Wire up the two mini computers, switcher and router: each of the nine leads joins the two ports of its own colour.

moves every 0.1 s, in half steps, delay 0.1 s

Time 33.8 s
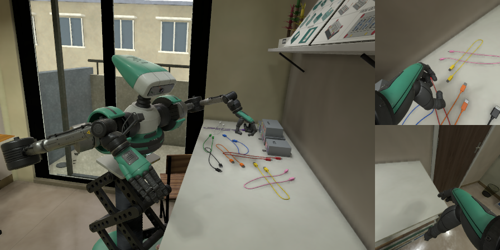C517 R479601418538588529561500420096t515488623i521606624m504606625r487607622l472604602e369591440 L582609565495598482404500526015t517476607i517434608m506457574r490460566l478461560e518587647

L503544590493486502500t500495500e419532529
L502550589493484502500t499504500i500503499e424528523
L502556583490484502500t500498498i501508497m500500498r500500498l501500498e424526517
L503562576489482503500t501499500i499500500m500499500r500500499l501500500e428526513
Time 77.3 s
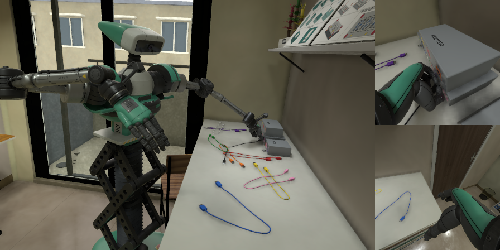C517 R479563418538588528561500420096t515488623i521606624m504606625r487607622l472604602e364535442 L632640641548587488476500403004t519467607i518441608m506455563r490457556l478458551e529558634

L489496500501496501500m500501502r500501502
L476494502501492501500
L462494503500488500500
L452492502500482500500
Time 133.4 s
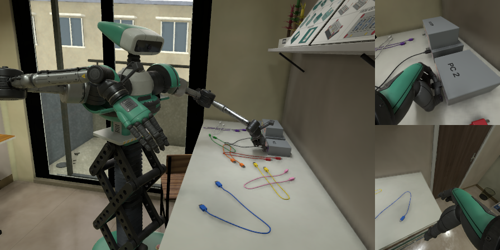C517 R478563418538588528561500420096t515488623i521606624m504606625r487607622l472604602e364535442 L625639601549587495489500401003t516466605i518441609m506455563r490457556l478458551e532572622

L503498500t500499500i500501500
L501500501t500501500i500499500
L500500500t500502500i500499500
Lt501503500i500498500
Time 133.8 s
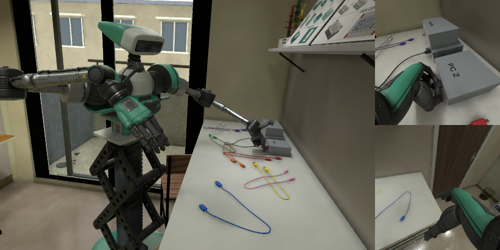C517 R479563418538588528560500420096t515488623i521606624m504606625r487607622l472604602e364535442 L625639601549587495489500401004t516466606i518439609m506455563r490457556l478458551e532571623

L500498500t500503500i499498499
L496486502t500503500i499497500
L490470502t500501500i499497500m500500502r500501501l500501501
L477454504i500498500m500501505r500501504l500500503
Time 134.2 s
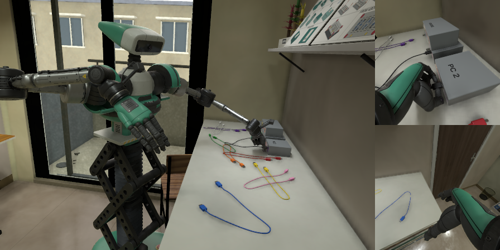C517 R479563418538588528560500420096t515488623i521606624m504606625r487607622l472604602e364535442 L624637601549587495489500401010t516470605i517436609m506455563r490458556l478458551e532571623

L465442506t501500501m500502507l500501504
L448432509i500500499m500501507r500501507
L435428511m500500505l501502504
L435436511m500500503r500501504
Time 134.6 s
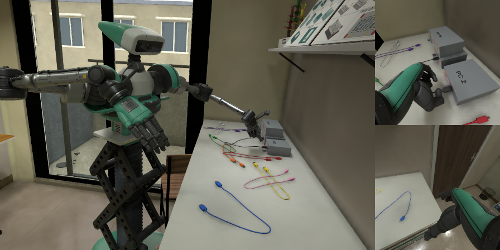C517 R479563418538588529561500420096t515488623i521606624m504606625r487607622l472604602e364535442 L615624602549587495489500401010t517470606i517435608m506457571r490459563l478460555e528564632

L447452508m500500502l501501503
L469472504r500500501
hold
Ll500500501
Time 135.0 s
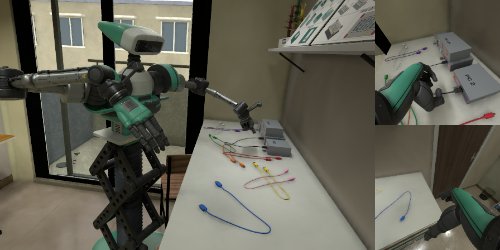C517 R479563418538588529561500420096t515488623i521606624m504606625r487607622l472604602e364535442 L606615604549587495489500401010t517470606i517435608m506457574r490460566l479461559e523557641

hold
hold
Lt501503504i499496506
Lt501514514i498484515
Lt501528517i497470515
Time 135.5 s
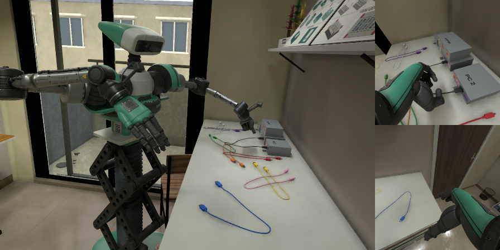C517 R479563418538588528561500420096t515488623i521606624m504606625r487607622l472604602e364535442 L606615604549587495489500401011t517471608i517434610m506457574r490460566l479461560e523556641

Lt498533511i499467507
Lt499525503
Lt498513499i501491499
Lt498506499
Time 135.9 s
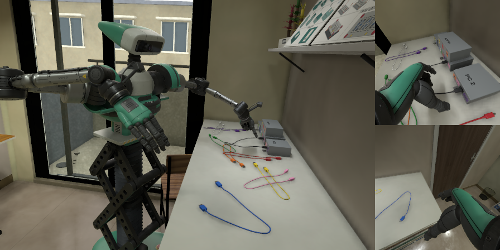C517 R479563418538588528561500420096t515488623i521606624m504606625r487607622l472604602e364535442 L606615604549587495489500401065t517506624i515397624m506457574r490460566l479461560e523557641

hold
L500500506t499494501i500503501
L497500530t500487502i500508502
L495500558t500486501i500511501
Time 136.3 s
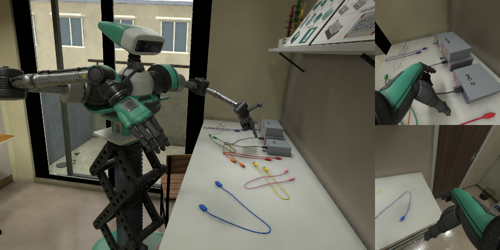C517 R479563418538588528561500420096t515488623i521606624m504606625r487607622l472604602e364535442 L606615604549587495489500401070t515511623i515395624m506457574r490460566l479461560e523556641

L493500584i500513500
L492500597i500511500
L493502602499498499500i500512500
L493502602t500498498i500513500
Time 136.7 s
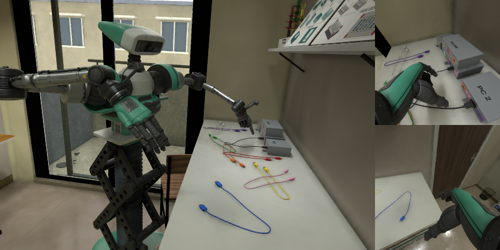C517 R479563418538588529561500420096t515488623i521606624m504606625r487607622l472604602e364535442 L605616620549587495489500401047t515496626i515411625m506457574r490460566l479461560e517548648

L493502602t500492499i500512500
L495502602t500489500i500511500
L495504602t500488500i500505500e471472514
L494506604t500489500i500504500e476480511
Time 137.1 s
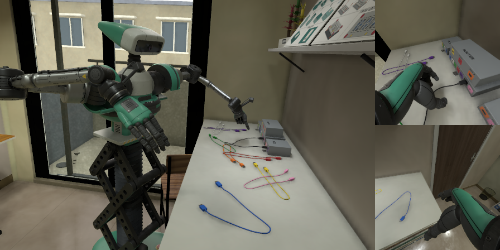C517 R479563418538588529561500420096t515488623i521606624m504606625r487607622l472604602e364535442 L604616642549587495490500401032t515489624i515426625m506457574r490460566l479461560e509538652

L495506602t500499500i500501500e482484508
L497508603t501495499i501510498m500500499r500500499l500500499
L498512602t500499500i500501500m500500501r499500500l501500500
L498512602t500496500m500500501l501500500
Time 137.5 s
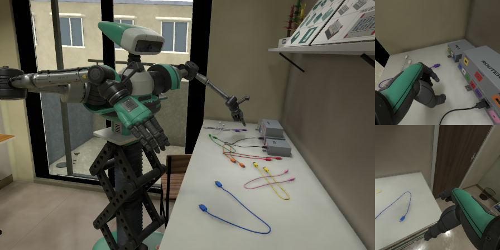C517 R479563418538588528561500420096t515488623i521606624m504606625r487607622l472604602e364535442 L603618665549587495490499401022t515481624i516432625m506457574r490460566l479461559e505534654

L500514600t500495500i500502500
L502518598t501486497i501513496m500500497r500500498l500500498
L507526596501498499500t500499500i499500500m500499500r501500500l499500500
L510532589i499493501m500500501l500500501
